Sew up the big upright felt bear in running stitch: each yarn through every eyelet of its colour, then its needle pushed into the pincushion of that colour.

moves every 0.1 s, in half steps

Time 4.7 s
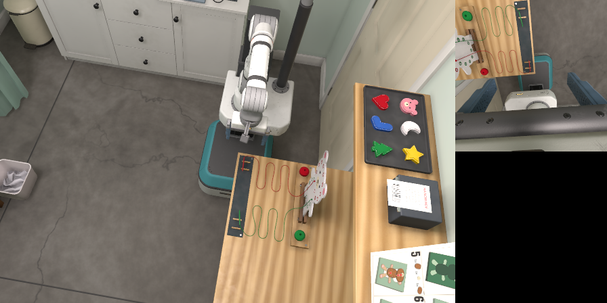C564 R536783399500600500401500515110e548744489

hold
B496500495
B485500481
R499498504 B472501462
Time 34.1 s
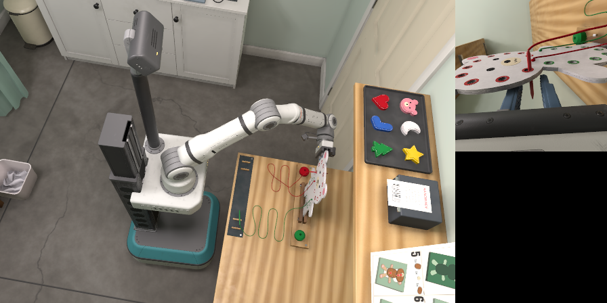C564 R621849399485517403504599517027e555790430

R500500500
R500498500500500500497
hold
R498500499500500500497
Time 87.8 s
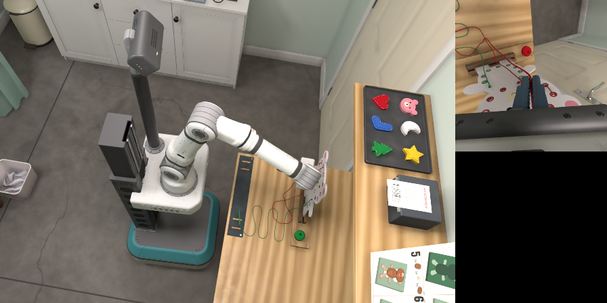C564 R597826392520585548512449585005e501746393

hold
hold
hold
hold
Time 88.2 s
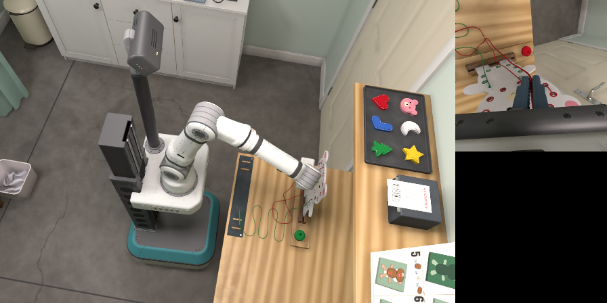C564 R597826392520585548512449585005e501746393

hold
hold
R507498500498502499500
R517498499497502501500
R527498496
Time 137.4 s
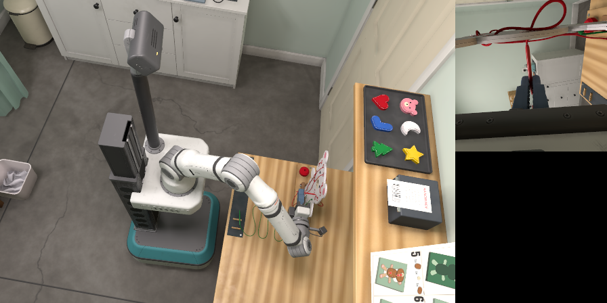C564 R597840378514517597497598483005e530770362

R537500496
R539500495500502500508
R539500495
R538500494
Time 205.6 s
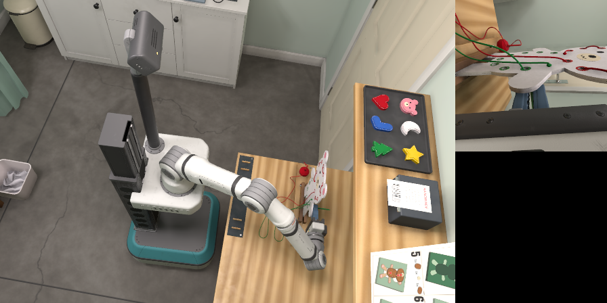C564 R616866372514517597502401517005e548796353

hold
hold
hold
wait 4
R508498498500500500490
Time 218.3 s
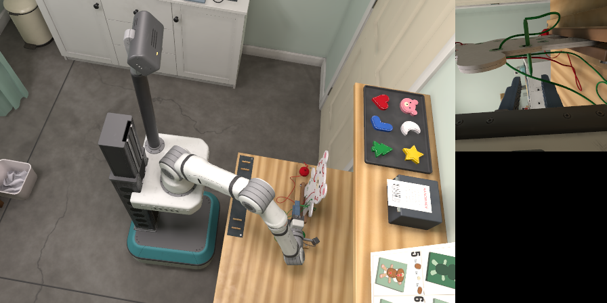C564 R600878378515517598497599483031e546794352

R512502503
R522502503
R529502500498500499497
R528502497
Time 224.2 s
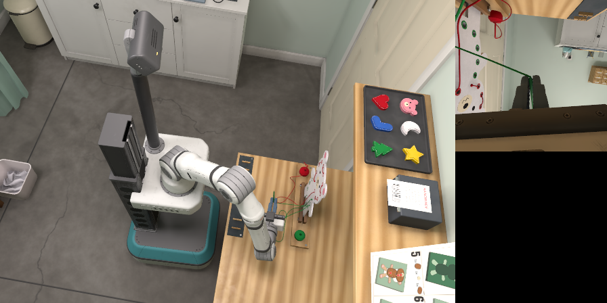C564 R573865378523520595403512521005e526773353

R497514505518520577500
R508522506518520577500
R516526506518520577500
R520528506518520577500
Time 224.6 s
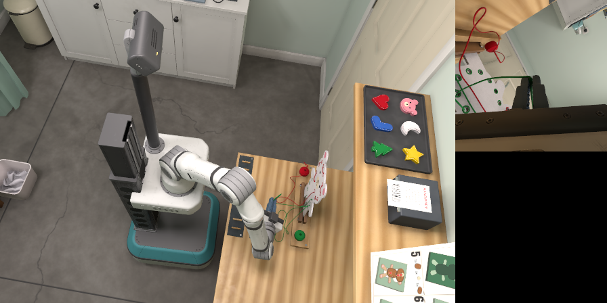C564 R574869379525521594416456532005e528774352

R526534505518522577500
R529538507518522577500
R532542509518524577500
R535546509519524575500
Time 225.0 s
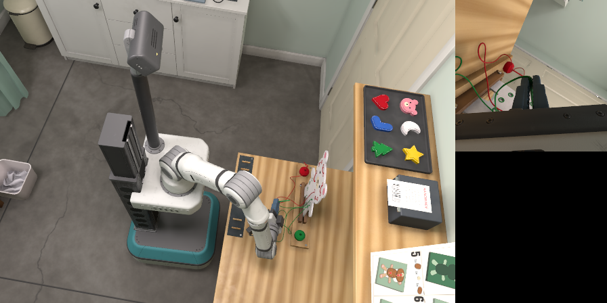C564 R580877380527523593458415533005e533780352

R534544506518522570500
R532538507516518559500
R527524503509512537500
R522512500504506519500
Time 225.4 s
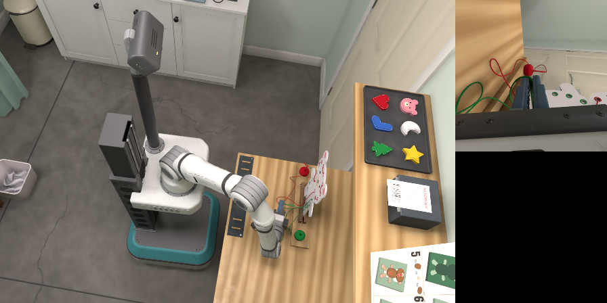C564 R587885382529525592501403526005e539786351

R513502499
R504500501
hold
hold
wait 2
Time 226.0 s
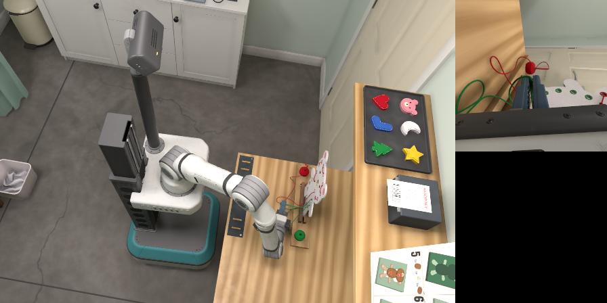C564 R588886381529525592504403525005e539787351

R510500499
R521500497
R532500495500502500500
R535500494
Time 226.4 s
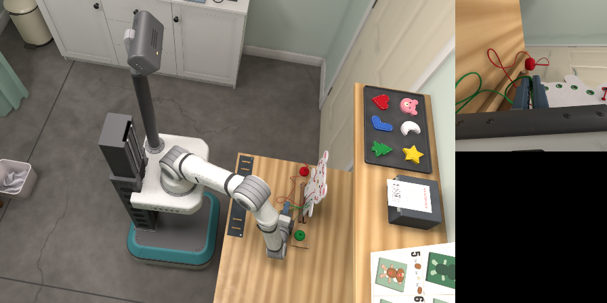C564 R593886381530525592504403525005e541788352

R529498500
R519498508
R511500519
R508500524
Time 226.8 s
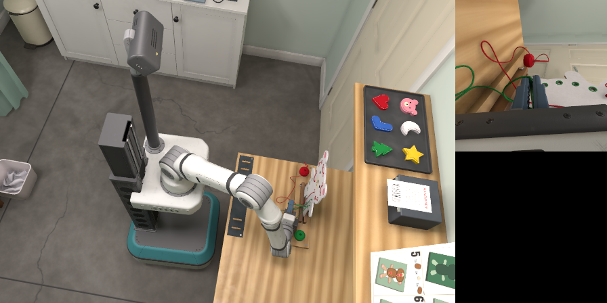C564 R597886383530525592504403525005e543789354

R512500518
R517498507
R527498499
R532498495
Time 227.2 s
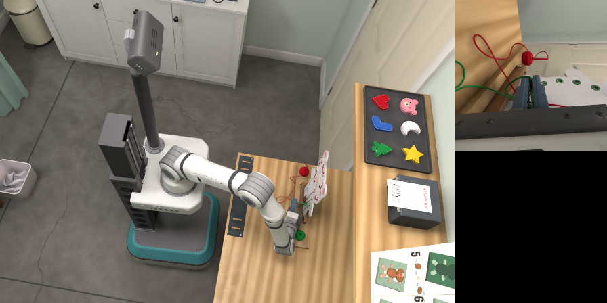C564 R602885384530525592504403525005e545790356

R534500492
R534500492
R531498494
R524498497500500500514
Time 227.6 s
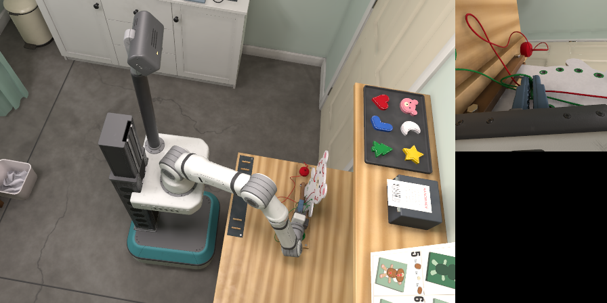C564 R608885383530525592504403525005e547792356

hold
R504500498
hold
hold
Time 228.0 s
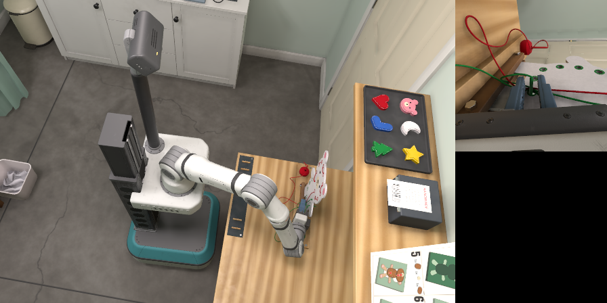C564 R609885383530525592504403525019e548793356

R497498491
R493494481
R488490463
R483486450500500500511
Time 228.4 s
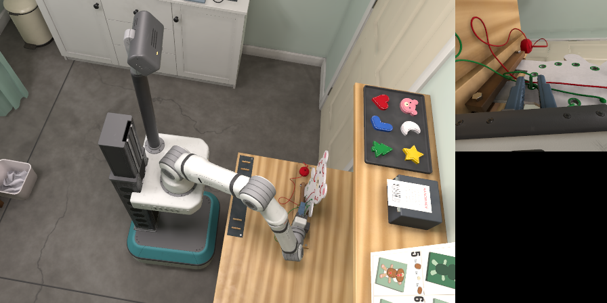C564 R608884377530525592504403525019e546793354

R476486438502496501500
R472490433504492501500
R473496432506488502500
R478498435508486503500
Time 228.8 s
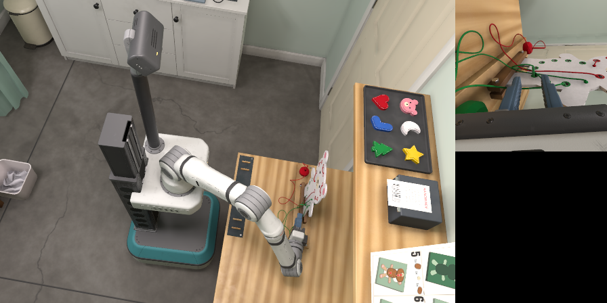C564 R602882363524523594503403523030e543796347

R498500448508486503500
R524500463506488502500
R556500477502492501500
R578500484501492503500
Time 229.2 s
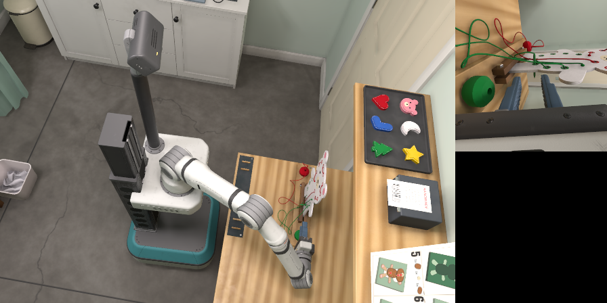C564 R610882356516520597503402520030e545806343

R590500488501492503500
R590502491501494503500
R574502504499494502500
R555502522499494502500
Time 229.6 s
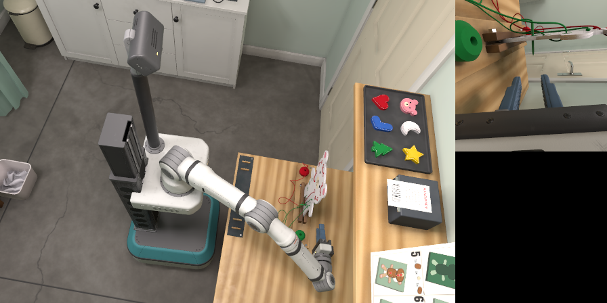C564 R626883355509521597504402520030e553824345

R536504548499494502500
R521508567496494502500
R512508580495492504500
R507510579495492504500
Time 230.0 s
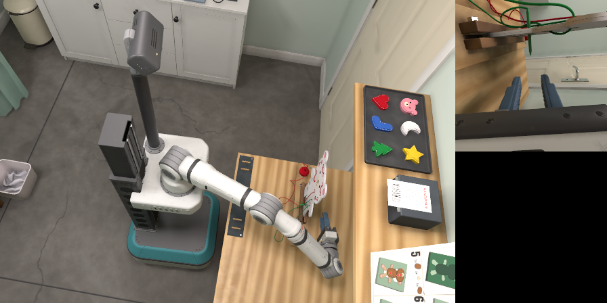C564 R630884370504523597505403523030e558824352

R497510565495492504500
R487504544
R479500524
R479500510
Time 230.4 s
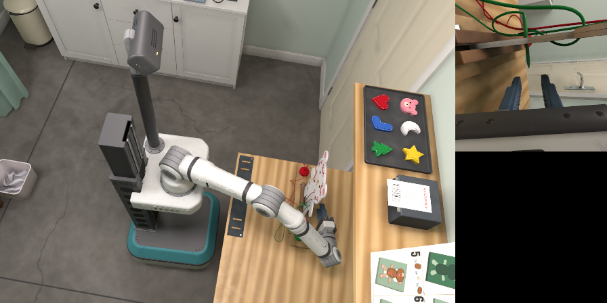C564 R628885378501525597506403525030e560819357

R486500503
R493498500
hold
hold
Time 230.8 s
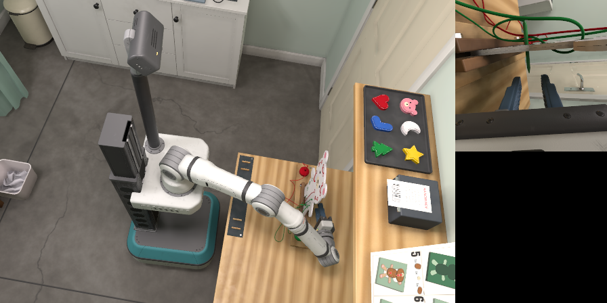C564 R626885378501525597506403525030e559816357

R496504509499500502500
R489508519
R482508524499500504500
R472504520499500504497
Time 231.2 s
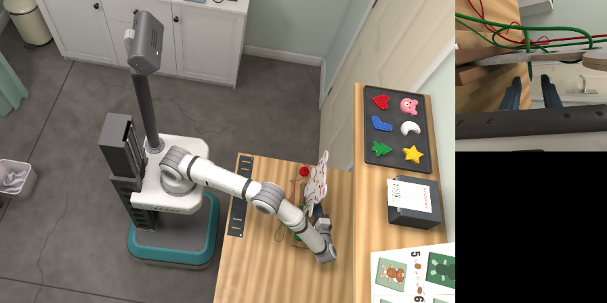C564 R624887382500525597508404525030e559814358

R469500511
R472498503
R484498499500498500497
hold
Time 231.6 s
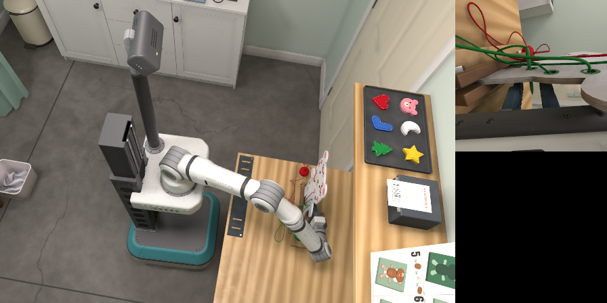C564 R619887383500526597508404526025e557810358

R500500500500500500497
hold
R500498500500500500497
hold
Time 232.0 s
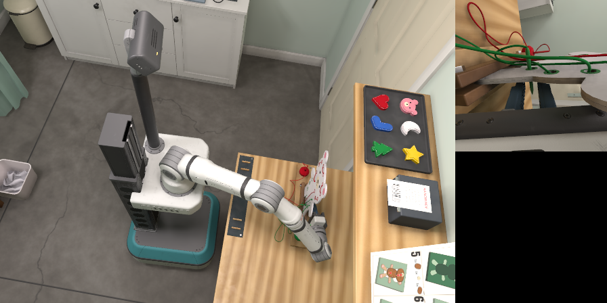C564 R619887383500526597508404526019e557810358

R500500500500500500497
hold
R498500499500500500497
hold
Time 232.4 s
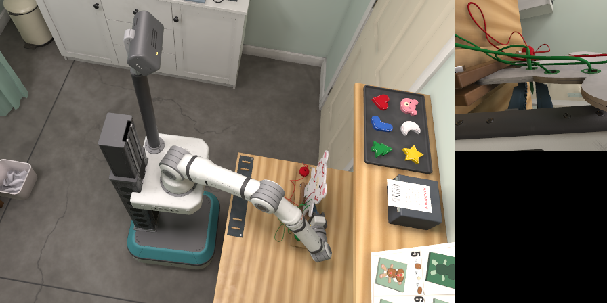C564 R619887382500526597508404526013e557810358

R500498500500500500497
hold
R500500500500500500497
hold
